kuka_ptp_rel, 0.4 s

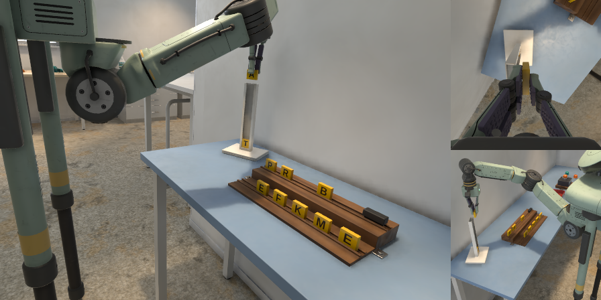R joints 9 117 -79 69 -68 109 -62, 713 274 1089, -1 0 -100, -79 -61 1, 9. Torso joints 618. Base. Camera 248 -659 1127, 36 88 -32, 93 -36 6

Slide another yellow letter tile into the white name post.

PTP_REL {A1 -4.99, A2 -0.31, A3 -2.02, A4 -5.81, A5 -1.57, A6 0.28, A7 -1.55}
GRIP(0.0)
